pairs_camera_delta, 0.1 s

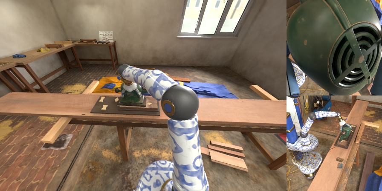R -82 -31 721, 4 36 93, 89 -44 13, 140, tips 0 -81 146, 75 40 142, -60 33 149. Base. Head 1 39. Camera 660, 0 -77 -63

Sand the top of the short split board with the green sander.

position x=-5 y=+0 z=+2 rotation rx=+0.8 ry=-0.1 rz=-0.1 grip=-15 thumb thumb_x=-3 thumb_y=+36 thumb_z=+6 index index_x=-51 index_y=-30 index_z=+6 middle middle_x=+52 middle_y=-17 middle_z=-5 | base forward=+0 left=+0 turn_left=-0.1 | head pan=-0.2 tilt=-0.1
